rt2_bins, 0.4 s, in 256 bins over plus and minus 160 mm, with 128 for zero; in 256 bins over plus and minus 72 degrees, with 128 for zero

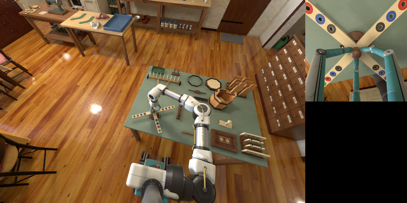R 546 101 906, 1 0 -100, -77 -64 -1, 24, tips 0 -18 198, 15 10 198, -16 10 198. Base. Camera 57 9 1909, 50 11 -86, 20 -98 0

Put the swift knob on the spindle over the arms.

0 128 127 128 128 129 49 242 128 128 128 128 128 128 128 128 128 128 128 128
